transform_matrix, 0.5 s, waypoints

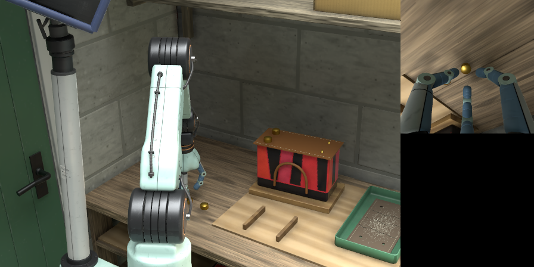R 427 258 53, 8 4 -100, 88 47 9, 38, tips 0 -27 147, 23 13 146, -23 13 146. Base. Camera -788 -693 990, 73 53 -44, 57 -82 -5
matrix: -0.470 0.879 0.081 0.427 0.883 0.468 0.043 0.258 0.000 0.091 -0.996 0.053; gripper: 0.038; thumb: 0.000 -0.027 0.147; index: 0.023 0.013 0.146; middle: -0.023 0.013 0.146
base: 0.000 0.000 0.000

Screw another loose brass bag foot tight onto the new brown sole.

matrix: -0.470 0.883 -0.006 0.428 0.883 0.470 0.005 0.257 0.007 -0.003 -1.000 0.013; index: 0.024 0.014 0.146
